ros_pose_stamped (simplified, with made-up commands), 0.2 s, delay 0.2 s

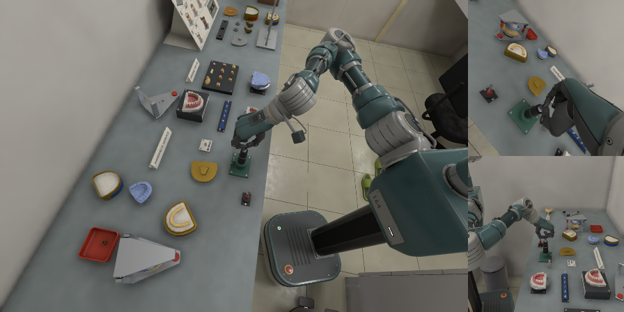R 422 -248 123, 1 1 -100, 100 1 1, 0, tips 17 38 107, 19 55 109, 6 43 74, -10 40 66, -21 39 59. Base. Camera 565 93 693, -16 -47 -87, -98 14 10
pose: {position: {x: 0.4220, y: -0.2485, z: 0.1230}, orientation: {x: 0.703, y: 0.711, z: 0.007, w: 0.003}}
gripper: {position: 0.0000}
thumb: {thumb_x: 0.0170, thumb_y: 0.0384, thumb_z: 0.1068}
index: {index_x: 0.0191, index_y: 0.0549, index_z: 0.1085}
middle: {middle_x: 0.0063, middle_y: 0.0433, middle_z: 0.0738}
ring: {ring_x: -0.0097, ring_y: 0.0403, ring_z: 0.0660}
little: {little_x: -0.0213, little_y: 0.0392, little_z: 0.0595}
base: {forward: 0.0000, left: 0.0000, turn_left: 0.000}

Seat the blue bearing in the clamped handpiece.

pose: {position: {x: 0.4209, y: -0.2491, z: 0.1118}, orientation: {x: 0.703, y: 0.711, z: 0.004, w: 0.000}}
gripper: {position: 0.0004}
thumb: {thumb_x: 0.0180, thumb_y: 0.0443, thumb_z: 0.1025}
index: {index_x: 0.0200, index_y: 0.0480, index_z: 0.1042}
middle: {middle_x: 0.0063, middle_y: 0.0433, middle_z: 0.0698}
ring: {ring_x: -0.0097, ring_y: 0.0403, ring_z: 0.0621}
little: {little_x: -0.0203, little_y: 0.0392, little_z: 0.0561}
base: {forward: 0.0001, left: -0.0001, turn_left: 0.000}
